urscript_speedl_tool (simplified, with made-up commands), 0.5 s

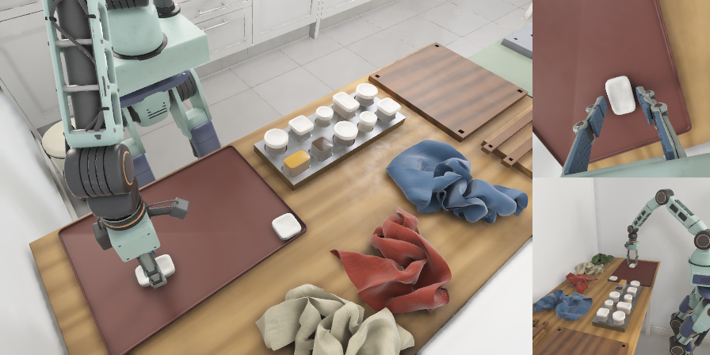R -205 631 286, 0 100 0, 48 0 -88, 56. Base. Camera 669, 2 78 62, 100 -2 0

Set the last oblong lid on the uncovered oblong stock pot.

speedl(in_tool([0.001, -0.001, 0.020, -0.01, 0.01, 0.00]), a=5)
rq_move(152)
set_base([0.000, 0.000, 0.000])
